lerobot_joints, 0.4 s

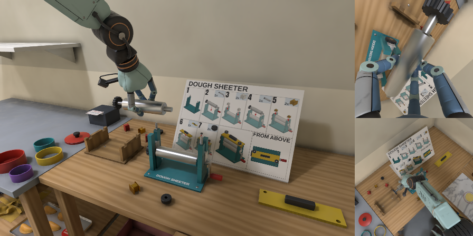R joints 21 12 104 25 27 -30, 544 -167 239, 51 -4 -86, 85 -14 51, 21, tips 0 -42 147, 6 4 146, -4 4 147. Torso joints 243. Base. Camera -35 -432 448, 89 25 -39, 26 -96 -2
{"j1.pos": 20.7, "j2.pos": 12.2, "j3.pos": 104.0, "j4.pos": 24.6, "j5.pos": 27.0, "j6.pos": -30.1, "grip.pos": 14, "thumb_x.pos": 0.0, "thumb_y.pos": -41.6, "thumb_z.pos": 146.7, "index_x.pos": 6.2, "index_y.pos": 4.5, "index_z.pos": 146.0, "middle_x.pos": -3.9, "middle_y.pos": 4.0, "middle_z.pos": 146.6, "t1.pos": 243.2, "forward.pos": 0.0, "left.pos": 0.0, "turn_left.pos": 0.0}

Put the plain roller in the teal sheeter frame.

{"j1.pos": 29.6, "j2.pos": 21.2, "j3.pos": 90.3, "j4.pos": 20.4, "j5.pos": 42.6, "j6.pos": -32.4, "grip.pos": 18, "thumb_x.pos": 0.0, "thumb_y.pos": -15.9, "thumb_z.pos": 139.1, "index_x.pos": -18.8, "index_y.pos": -10.9, "index_z.pos": 125.4, "middle_x.pos": 21.2, "middle_y.pos": -12.7, "middle_z.pos": 124.6, "t1.pos": 243.3, "forward.pos": 0.0, "left.pos": 0.0, "turn_left.pos": 0.0}
